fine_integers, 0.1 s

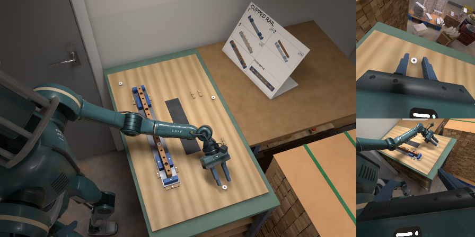R 275 -239 380, 35 71 -61, 89 -45 0, 110. L 681 79 59, 39 -73 -56, -88 -48 1, 34. Base. Camera 510 -458 1248, -2 58 -82, 100 3 0
27452,-23943,37956,-20968,-12967,-10320,11000,68051,7866,5866,20800,-12241,10981,3400,0,0,0

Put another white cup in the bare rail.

27451,-23948,37955,-20968,-12968,-10321,11000,68496,6891,4114,20844,-12224,10983,2700,3,-3,1
